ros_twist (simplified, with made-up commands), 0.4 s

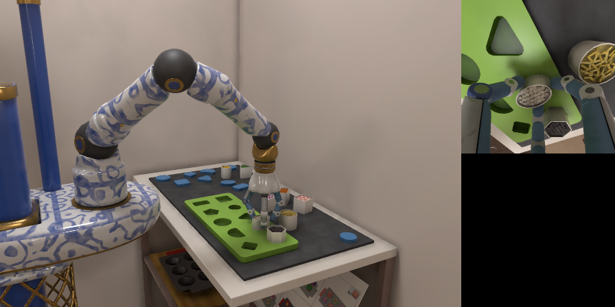R 476 -187 53, 0 1 -100, 51 -86 -1, 42, tips 0 -31 146, 24 15 146, -25 14 147. Base. Camera -84 -1091 542, 43 86 -27, 89 -45 0

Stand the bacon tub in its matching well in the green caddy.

twist: {linear: {x: 0.091, y: 0.036, z: 0.079}, angular: {x: 0.00, y: 0.00, z: 0.00}}
gripper: {position: 0.063}
thumb: {thumb_x: 0.000, thumb_y: -0.020, thumb_z: 0.000}
index: {index_x: 0.021, index_y: 0.012, index_z: 0.000}
middle: {middle_x: -0.023, middle_y: 0.013, middle_z: 0.000}
cmd_vel: {linear: {x: 0.000, y: 0.000}, angular: {z: 0.000}}
